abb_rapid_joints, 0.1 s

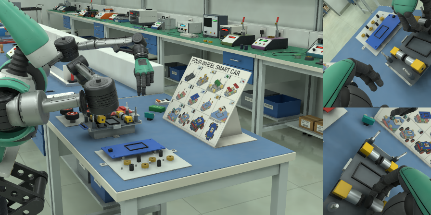R joints 116 12 -81 118 72 -97 89, 389 95 81, -13 -5 -99, 96 24 -14, 19, tips 15 28 124, 24 61 126, 7 63 126, -10 43 56, -22 42 51. L joints -41 126 66 80 141 -80 -68, 567 235 138, 0 0 -100, 0 100 0, 32, tips 15 -23 125, 24 -71 126, 7 -70 126, -10 -40 66, -21 -39 60. Torso joints 112. Base. Camera 335 -1601 583, 17 95 -27, 98 -18 -1
T_ROB_R: MoveAbsJ [115.6,12.4,-80.7,118.5,72.5,-97.4,89.3], vmax, fine, tool0;
T_ROB_R: g_MoveTo 18.7;
T_ROB_R: Set_thumb [14.7,28.5,124.5];
T_ROB_R: Set_index [24.0,61.3,125.7];
T_ROB_R: Set_middle [6.8,63.1,125.6];
T_ROB_R: Set_ring [-10.4,42.6,55.9];
T_ROB_R: Set_little [-21.9,41.6,51.1];
T_ROB_L: MoveAbsJ [-40.7,125.9,66.1,80.2,141.2,-80.3,-68.3], vmax, fine, tool0;
T_ROB_L: g_MoveTo 32.0;
T_ROB_L: Set_thumb [15.0,-23.3,124.9];
T_ROB_L: Set_index [23.9,-70.6,125.6];
T_ROB_L: Set_middle [6.6,-70.1,125.6];
T_ROB_L: Set_ring [-10.1,-40.4,66.0];
T_ROB_L: Set_little [-21.5,-38.8,59.8];
Set_torso [112.3];
Set_base [0.0,0.0,0.0];

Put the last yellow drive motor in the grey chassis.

T_ROB_R: MoveAbsJ [115.6,11.4,-81.5,117.8,72.2,-98.3,91.0], vmax, fine, tool0;
T_ROB_R: g_MoveTo 3.6;
T_ROB_R: Set_thumb [17.2,44.6,120.3];
T_ROB_R: Set_index [22.8,52.7,122.7];
T_ROB_R: Set_middle [6.0,55.9,122.5];
T_ROB_R: Set_ring [-10.7,42.8,55.6];
T_ROB_R: Set_little [-21.2,40.8,52.0];
T_ROB_L: Set_thumb [14.9,-23.5,124.9];
T_ROB_L: Set_index [24.0,-70.7,125.5];
T_ROB_L: Set_middle [6.6,-70.2,125.6];
T_ROB_L: Set_ring [-10.1,-40.4,65.3];
T_ROB_L: Set_little [-21.2,-39.5,59.4];
